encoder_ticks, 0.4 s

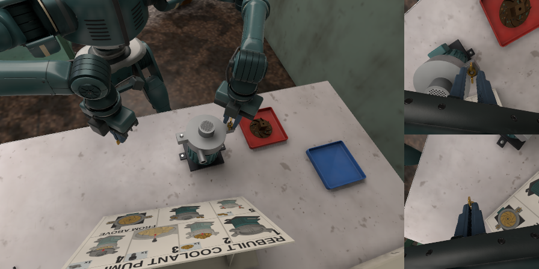R joints 118 43 -108 107 -70 86 -53, 430 -176 195, 1 -1 -100, 92 39 0, 3. L joints 103 20 -99 70 -77 90 -18, 552 103 169, 0 0 -100, 92 40 0, 20. Torso joints 383. Base. Camera 756 -215 705, -35 36 -86, 62 78 7
3395,2538,819,3268,1248,3029,1445,3,3219,2274,923,2843,1169,3076,1848,20,383,0,0,2048

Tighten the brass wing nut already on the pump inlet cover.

3395,2538,819,3268,1248,3029,1446,0,3219,2274,923,2842,1168,3076,1842,0,383,0,0,2048
